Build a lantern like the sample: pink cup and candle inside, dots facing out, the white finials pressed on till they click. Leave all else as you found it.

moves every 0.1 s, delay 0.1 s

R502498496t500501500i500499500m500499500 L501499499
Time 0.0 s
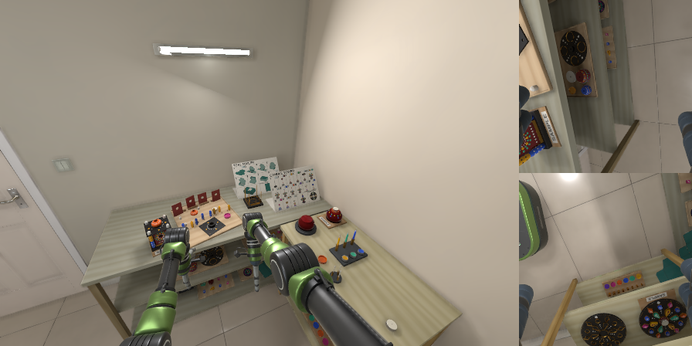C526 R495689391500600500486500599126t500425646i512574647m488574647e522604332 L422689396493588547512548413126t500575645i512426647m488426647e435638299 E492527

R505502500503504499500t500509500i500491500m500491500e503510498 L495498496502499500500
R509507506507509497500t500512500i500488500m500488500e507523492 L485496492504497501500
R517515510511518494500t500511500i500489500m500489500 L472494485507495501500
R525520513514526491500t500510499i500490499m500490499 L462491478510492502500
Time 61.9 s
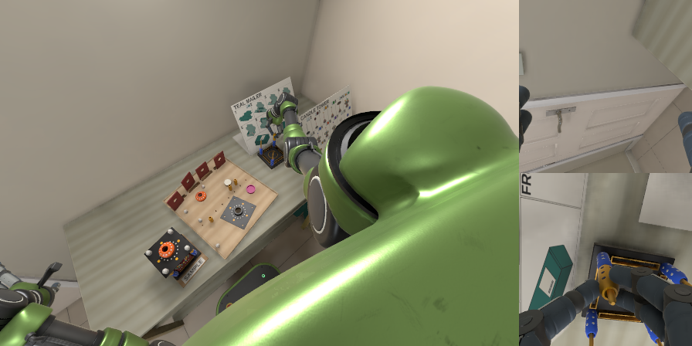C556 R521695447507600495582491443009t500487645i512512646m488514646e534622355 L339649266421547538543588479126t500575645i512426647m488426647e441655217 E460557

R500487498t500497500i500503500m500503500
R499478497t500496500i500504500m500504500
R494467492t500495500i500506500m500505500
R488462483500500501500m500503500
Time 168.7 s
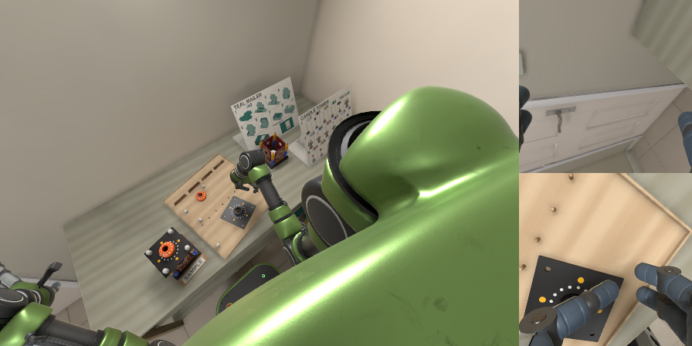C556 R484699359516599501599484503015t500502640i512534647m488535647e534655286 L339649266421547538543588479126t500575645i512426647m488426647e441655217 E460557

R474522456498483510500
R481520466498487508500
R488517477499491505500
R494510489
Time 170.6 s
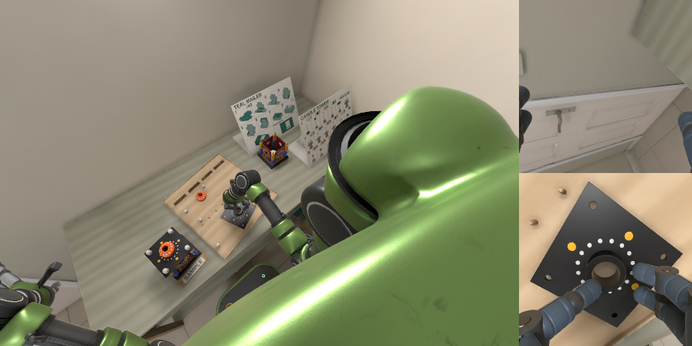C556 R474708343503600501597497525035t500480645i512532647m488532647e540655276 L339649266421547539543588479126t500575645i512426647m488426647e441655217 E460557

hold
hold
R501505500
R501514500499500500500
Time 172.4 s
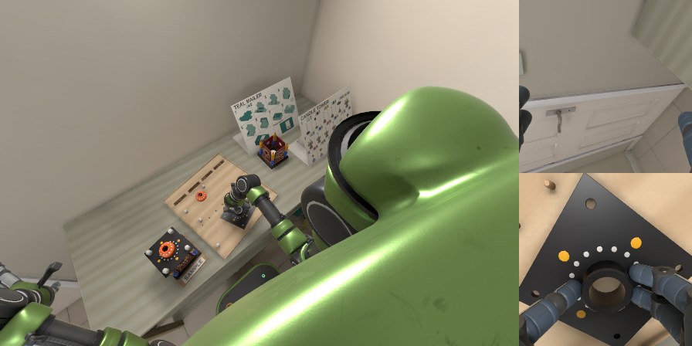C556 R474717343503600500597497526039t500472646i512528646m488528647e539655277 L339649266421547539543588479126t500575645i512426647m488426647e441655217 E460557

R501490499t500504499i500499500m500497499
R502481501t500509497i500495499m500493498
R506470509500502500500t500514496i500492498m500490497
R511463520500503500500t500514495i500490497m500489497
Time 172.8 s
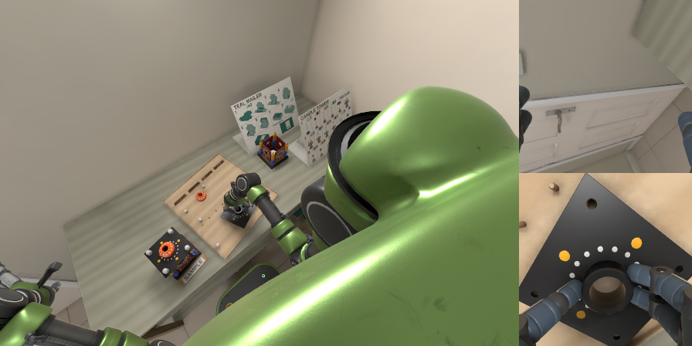C556 R474713343503600500597497525037t500473645i512527647m488527647e539655277 L339649266421547539543588479126t500575645i512426647m488426647e441655217 E460557

R517462533500505500500m500488497
R522464542500506500500t500513496i500490497
R526469548500507500500
R528471551500508500500
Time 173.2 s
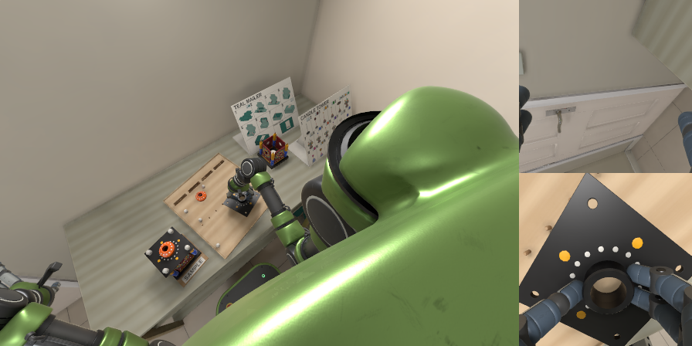C556 R479702353503600500598497521036t500474645i512527646m488527647e536655281 L339649266421547539543588479126t500575645i512426647m488426647e441655218 E460557

R529474553500508500500
R529476553501508500500
R529477553501508499500
R529477553501509499500
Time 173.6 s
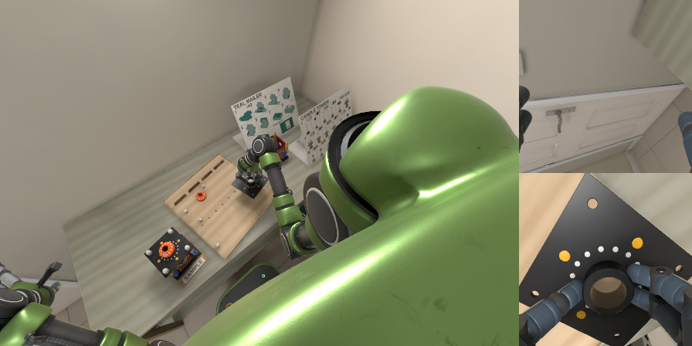C556 R490691374502600500599498510036t500474645i512527646m488527647e531655293 L339649266421547539543588479126t500575645i512426647m488426647e441655217 E460557

R529477553500509499500
R529477553500509500500
R529477552501508500500
R529477552501508500500
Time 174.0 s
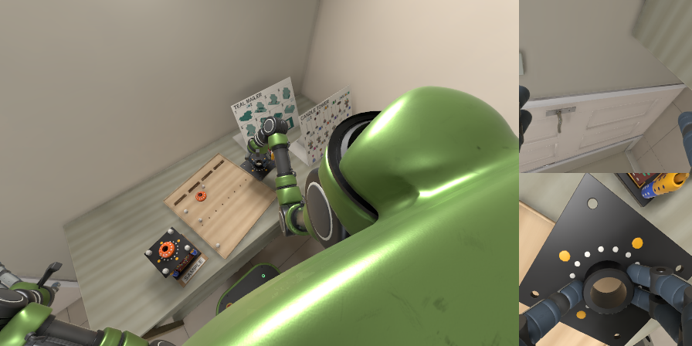C556 R500683393503600499600497499036t500474645i512527646m488527647e530652309 L339649266421547539543588479126t500575645i512426647m488426647e441655217 E460557

R529478553501508499500
R529480554500508499500
R529485554501508499500
R528492553501508500500
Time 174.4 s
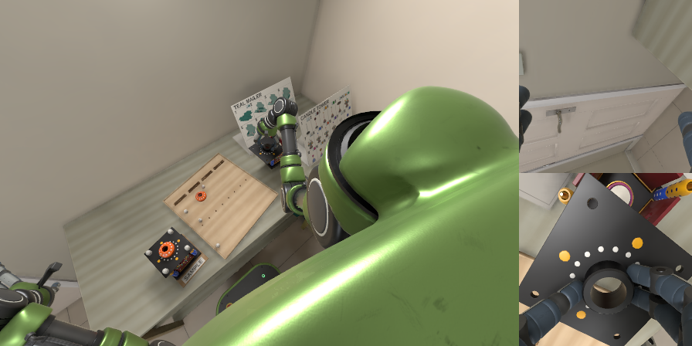C556 R510676412503600499599497489036t500474645i512527646m488527647e532645325 L339649266421547539543588479126t500575645i512426647m488426647e441655217 E460557

R525505545501507500500
R520516535501506500500
R512521521
R506519510501502500500
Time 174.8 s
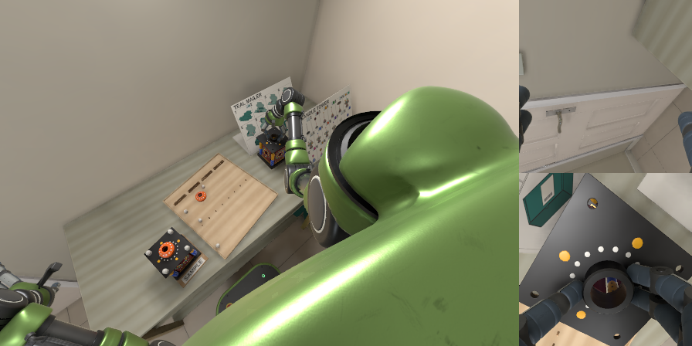C556 R519679427503600499598497481036t500474645i512527646m488527647e534637338 L339649266421547539543588479126t500575645i512426647m488426647e441655217 E460557

R501512502
R500505499
hold
hold
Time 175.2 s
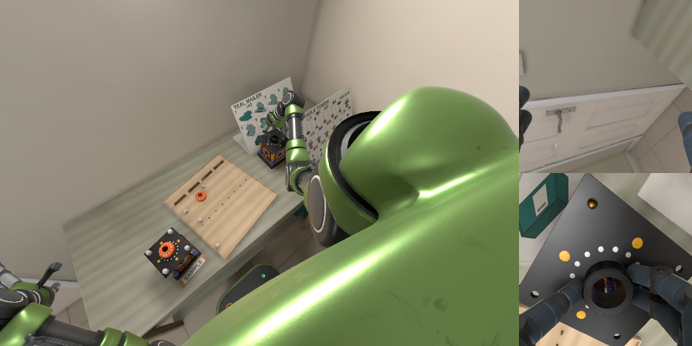C556 R520683429503600499598497480036t500474645i512527646m488527647e535636340 L339649266421547538543588479126t500575645i512426647m488426647e441655217 E460557

hold
hold
hold
R499498498
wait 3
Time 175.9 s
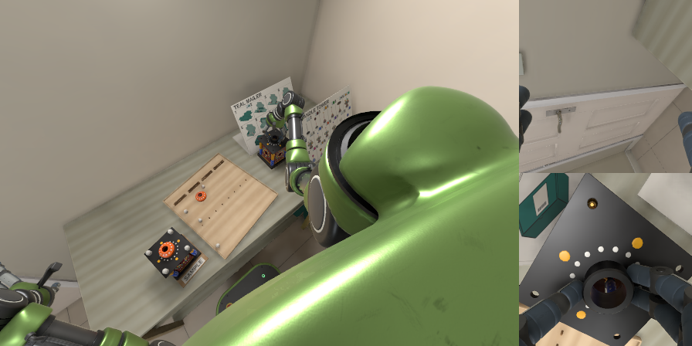C556 R519683429503600500598497480036t500474645i512527646m488527647e535636339 L339649266421547538543588479126t500575645i512426647m488426647e441655217 E460557

R500500499499499499500
R499501499499499498500
R499503499499499498500
R500505498t500512497i500489497m500487496
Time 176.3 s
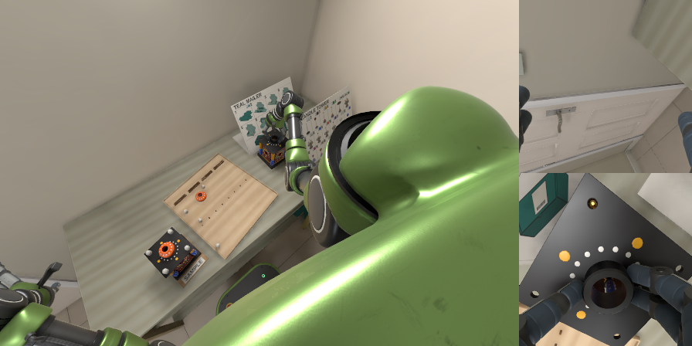C556 R519684429504600499598496481036t500474645i512527646m488527647e535636340 L339649266421547538543588479126t500575645i512426647m488426647e441655217 E460557

R500506498
R500507498
R500508499
R500509499
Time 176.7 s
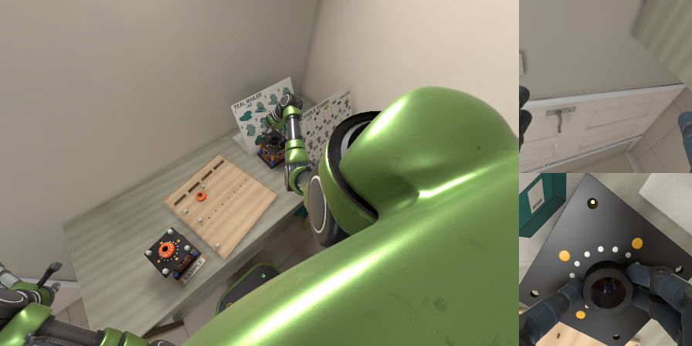C556 R519686429505600498598495481036t500474645i512526646m488526646e534636340 L339649266421547538543588479126t500575645i512426647m488426647e441655217 E460557

R500507499
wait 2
R500499498
hold
Rt500510498i500493498m500491498
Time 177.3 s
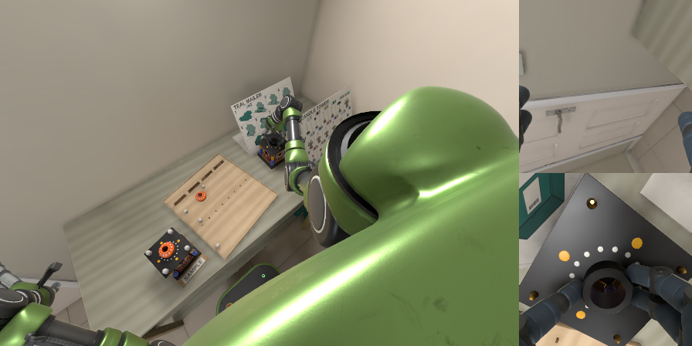C556 R519689429505600498598495481036t500473645i512526646m488526646e534636340 L339649266421547538543588479126t500575645i512426647m488426647e441655217 E460557

Rt500503499i500497499m500497499
R500498499t500499500i500501500m500501500
R500497499t500498500i500502500m500502500
R500496499t500497500i500503500m500503500
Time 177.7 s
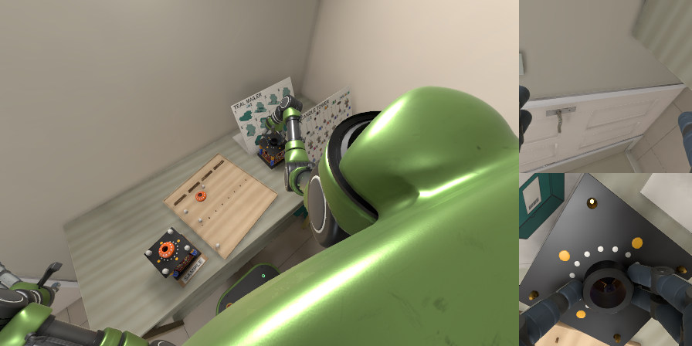C556 R519689429505600498598495481039t500472645i512528646m488528647e534636340 L339649266421547538543588479126t500575645i512426647m488426647e441655217 E460557

R500491499t500496500i500504500m500504500
R500486499t500494500i500505500m500504500
R500483499t500496500i500503500
R500484499m500502500
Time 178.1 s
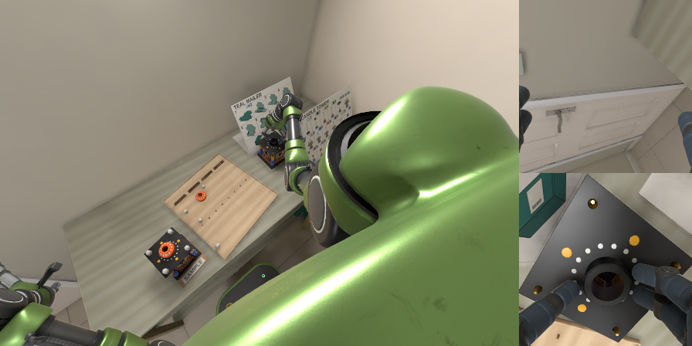C556 R519686429505600498598495481046t500468645i512532646m488531647e534636340 L339649266421547538543588479126t500575645i512426647m488426647e441655217 E460557

R500489498
hold
hold
hold
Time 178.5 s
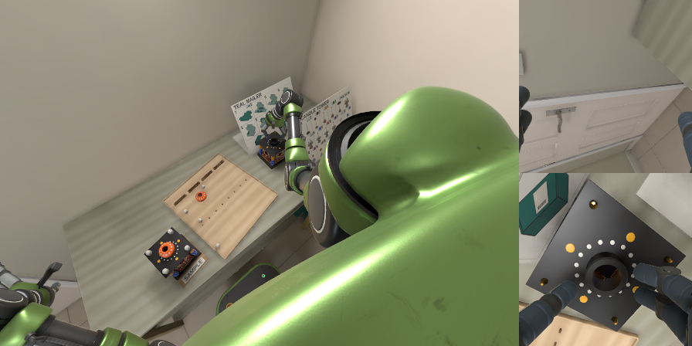C556 R519682429505600498598495481050t500466645i512533646m488533646e534636340 L339649266421547538543588479126t500575645i512426647m488426647e441655217 E460557

R494493494t500504500i500497500m500496500
R486488488t500512500i500489500m500488500
R473488477500500499500m500488500
R462494468t500507500i500489500m500490500
R454502462t500503499i500498500m500497499
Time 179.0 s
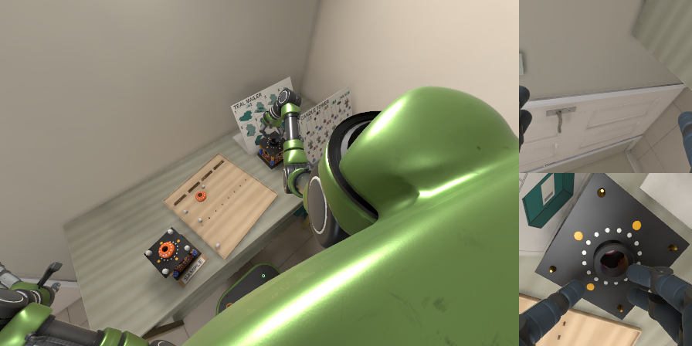C556 R515680425505600498598495481032t500475645i512525646m488524647e533638338 L339649266421547538543588479126t500575645i512426647m488426647e440655217 E460557

R450506460t500502500i500498500m500497500
R450510459t500502500m500498500
R450512459t500506498i500495499m500495499
R450513459t500501500i500499500m500499500
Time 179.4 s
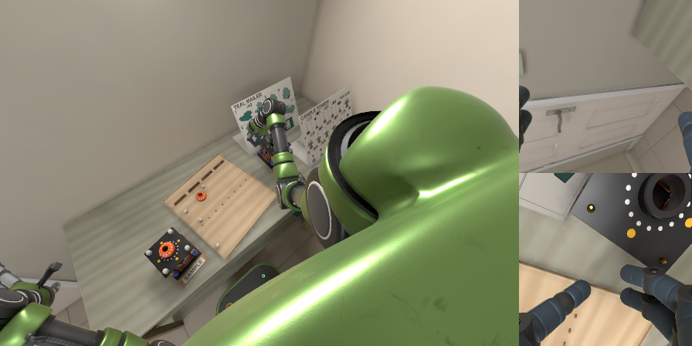C556 R498681412506600499598494481025t500479645i512521646m488520646e527644327 L339649266421547538543588479126t500575645i512426647m488426647e441655217 E460557

R450513459500499500500t500505499i500496499m500496499
R450513459t500499501i500500501m500500501
R451513459t500504499i500496499m500496499
R451513460500500500500t500497501i500501501m500502501
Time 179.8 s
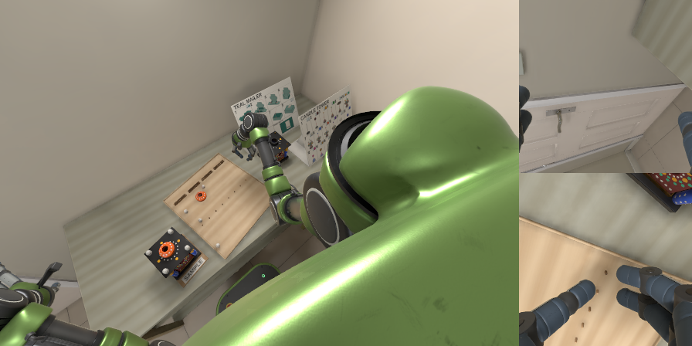C556 R480686398507600499598493482018t500483644i512518646m488517646e523648316 L339649266421547538543588479126t500575645i512426647m488426647e441655217 E460557

R451513460
R450513460500500500500m500503501
R450513459
R450513459500500500500m500501500
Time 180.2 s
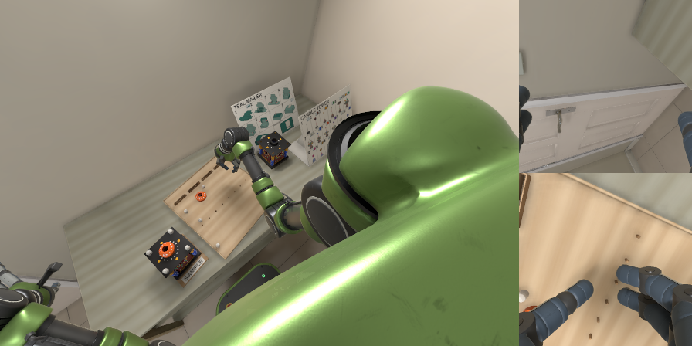C556 R462691384507600499598493482021t500480645i512518647m488518647e519650309 L339649266421547538543588479126t500575645i512426647m488426647e441655217 E460557

R451513459
R451513460500500500500
R451513460
R450513460
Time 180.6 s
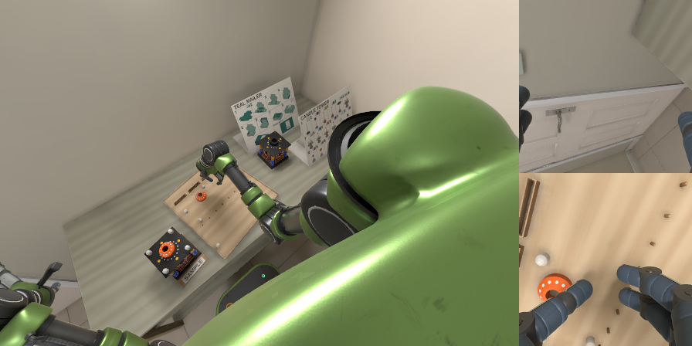C556 R447695372508600499598492482022t500480645i512519647m488519647e515651304 L339649266421547538543588479126t500575645i512426647m488426647e441655217 E460557

R451513460500500500500
R451514460
R452514461
R455515463
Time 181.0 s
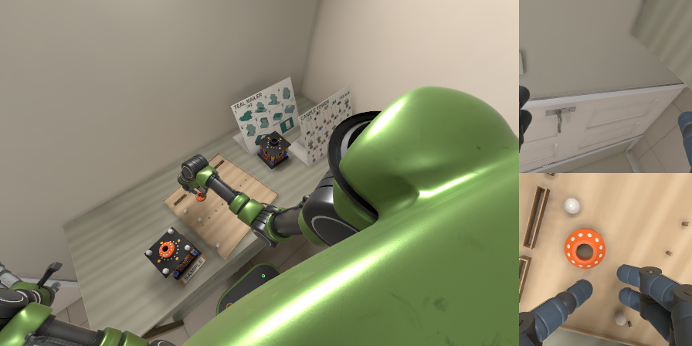C556 R427701356509600499598491482022t500480645i512519647m488519647e509650302 L339649266421547538543588479126t500575645i512426647m488426647e441655217 E460557

R460515467
R470515475500499500500
R481513484
R491508492
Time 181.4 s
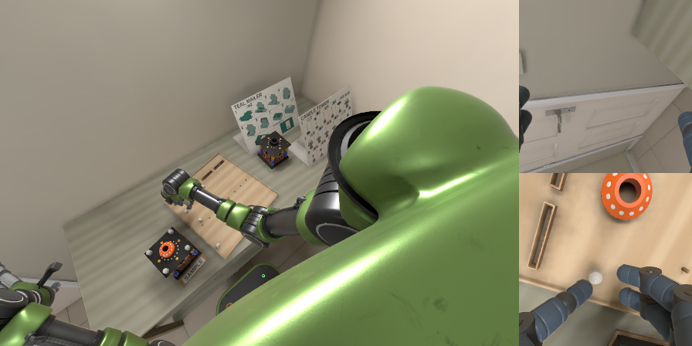C556 R412707345509600499598491482022t500480645i512519647m488519647e501647301 L339649266421547538543588479126t500575645i512426647m488426647e441655217 E460557

hold
R501500499
hold
hold
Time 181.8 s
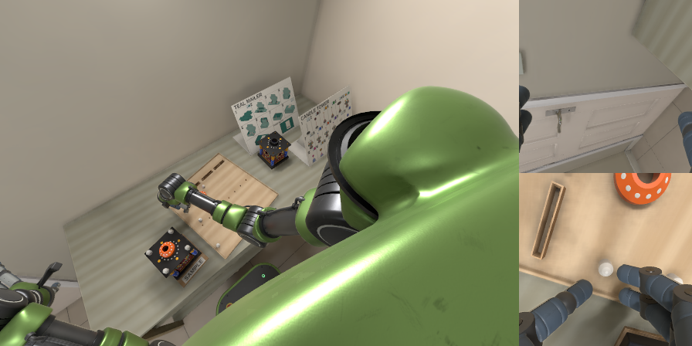C556 R409709342509600499598491483022t500480645i512519647m488519647e499646301 L339649266421547539543588479126t500575645i512426647m488426647e441655217 E460557

hold
hold
R502500501
hold
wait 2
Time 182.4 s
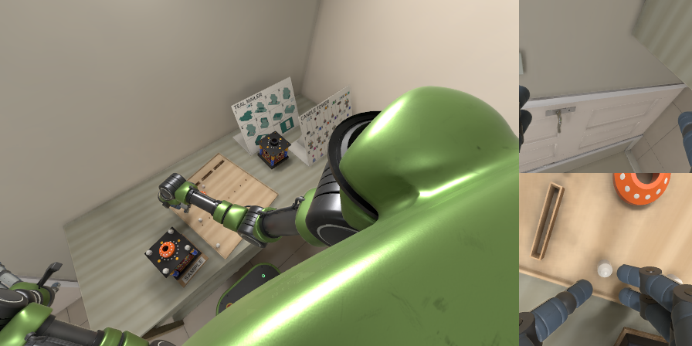C556 R410709343509600499598491483022t500480645i512519647m488519647e499646301 L339649266421547539543588479126t500575645i512426647m488426647e441655217 E460557

R501509501
R501518501499500501500
R502522501
R501519500
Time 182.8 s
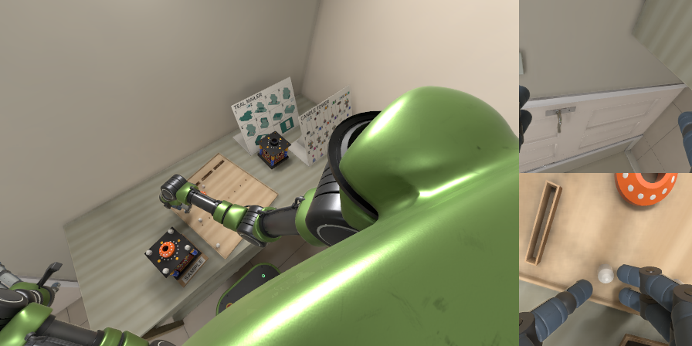C556 R410713343509600498598491483022t500480645i512519647m488519647e499646302 L339649266421547539543588479126t500575645i512426647m488426647e441655217 E460557

R501512500
hold
hold
hold
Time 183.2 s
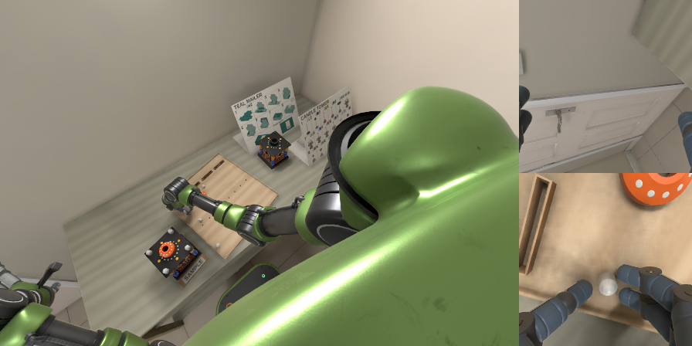C556 R410717343508600498598491483022t500480645i512519647m488519647e498646302 L339649266421547539543588479126t500575645i512426647m488426647e441655217 E460557

Rt500503500i500496500m500496500
R501500500t500504500i500495500m500495500
R501501500t500504500i500495500m500495500
Rt500504500i500495500m500495500
Rt500504500i500495500m500495500
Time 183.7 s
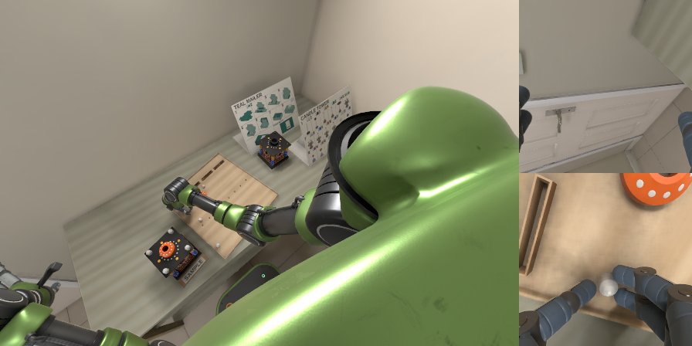C556 R410718343508600498598492483013t500484645i512514647m488514647e498646302 L339649266421547539543588479126t500575645i512426647m488426647e441655217 E460557

R501497499t500504500i500495500m500495500
R502490499t500499500i500495500m500497500
R503482501500501500500t500502499i500498499m500498499
R510476508500502500500t500506498i500497498m500496498
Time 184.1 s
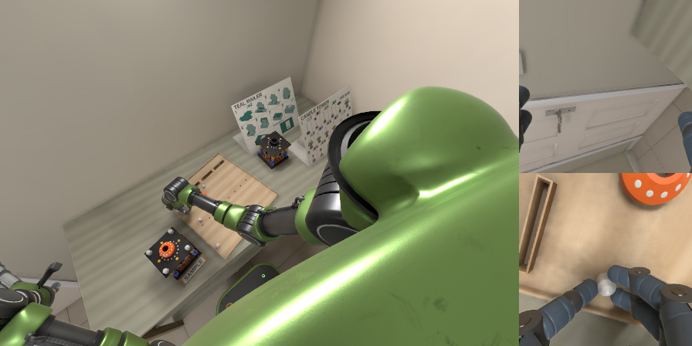C556 R410716343508600498598492483009t500484646i512510647m488511647e499646302 L339649266421547539543588479126t500575645i512426647m488426647e441655217 E460557

R519474516500503500500t500510496i500496497m500494497
R530475527500504499500i500495497
R539476536500505499500i500494498m500493498
R545480541500506499500m500493497
